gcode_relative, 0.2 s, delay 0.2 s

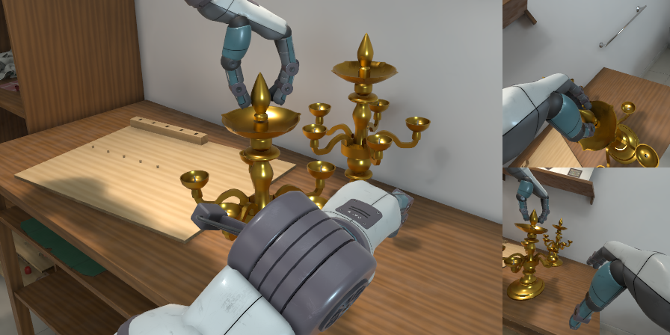R 604 -496 277, 29 43 -86, 88 23 41, 119, tips 21 -14 152, 30 130 154, 6 130 155. L 691 -168 372, 1 -2 -100, -99 11 -2, 33, tips 22 -31 153, 34 -84 155, 9 -85 155. Base. Camera 236 -939 664, 45 79 -42, 86 -50 -3

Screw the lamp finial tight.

T2 G91 G1 X0.0 Y0.2 Z-0.5 A0.0 B-0.1 C16.2 S25.5
T2 M100 (thumb) 0.0 0.7 -0.5
T2 M100 (index) 0.0 2.2 0.0
T2 M100 (middle) 0.0 1.9 0.0
